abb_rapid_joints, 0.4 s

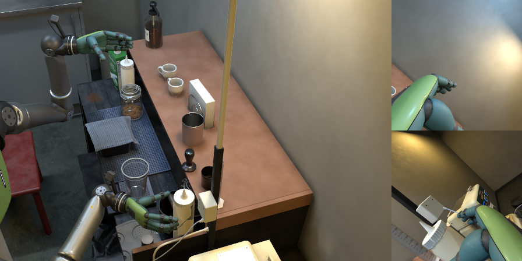R joints 45 -2 -69 88 -49 -91 162, 623 78 1082, 94 33 -2, 34 -94 7, 96, tips 15 -12 123, 21 106 124, 4 106 125, -13 107 122, -28 104 102. L joints 23 52 50 134 61 -83 97, 397 436 1403, 83 -55 -2, -55 -83 -10, 96, tips 15 12 123, 21 -106 124, 4 -106 125, -13 -107 122, -28 -104 102. Camera 756 -840 2243, -5 74 -67, 99 10 3
T_ROB_R: MoveAbsJ [44.9,-1.6,-68.5,87.6,-49.5,-90.8,161.8], vmax, fine, tool0;
T_ROB_R: g_MoveTo 96.0;
T_ROB_R: Set_thumb [14.9,-12.1,123.1];
T_ROB_R: Set_index [21.1,105.7,124.2];
T_ROB_R: Set_middle [4.0,106.3,125.3];
T_ROB_R: Set_ring [-12.5,106.7,121.6];
T_ROB_R: Set_little [-28.1,104.4,102.2];
T_ROB_L: MoveAbsJ [22.6,51.9,50.3,134.4,61.2,-83.0,97.1], vmax, fine, tool0;
T_ROB_L: g_MoveTo 96.0;
T_ROB_L: Set_thumb [15.0,12.0,123.1];
T_ROB_L: Set_index [21.1,-105.6,124.2];
T_ROB_L: Set_middle [4.0,-106.2,125.3];
T_ROB_L: Set_ring [-12.6,-106.9,121.5];
T_ROB_L: Set_little [-28.2,-104.4,102.2];

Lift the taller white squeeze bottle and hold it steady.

T_ROB_R: MoveAbsJ [53.4,-4.3,-74.1,72.3,-41.5,-87.1,172.0], vmax, fine, tool0;
T_ROB_R: g_MoveTo 93.3;
T_ROB_R: Set_thumb [14.9,-7.1,124.1];
T_ROB_R: Set_index [21.1,100.7,125.2];
T_ROB_R: Set_middle [3.9,101.3,125.3];
T_ROB_R: Set_ring [-12.5,101.7,121.6];
T_ROB_R: Set_little [-28.1,101.4,104.2];
T_ROB_L: MoveAbsJ [22.7,48.7,45.4,133.2,66.8,-72.2,81.6], vmax, fine, tool0;
